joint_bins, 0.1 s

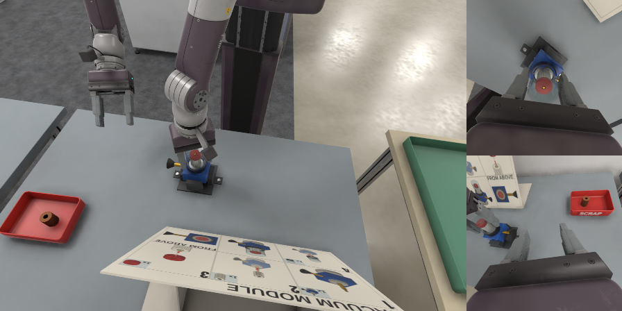R joints 20 31 85 57 132 51 6, 485 -204 985, 74 35 -57, 42 -91 0, 61. L joints -23 65 27 59 0 28 -121, 489 11 926, 1 0 -100, 59 -81 0, 58. Torso joints 918. Base. Camera 806 182 1449, -56 -13 -82, -30 95 6

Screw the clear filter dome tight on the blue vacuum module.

128 128 128 128 128 128 128 166 128 128 128 128 128 128 166 158 128 128 128 128
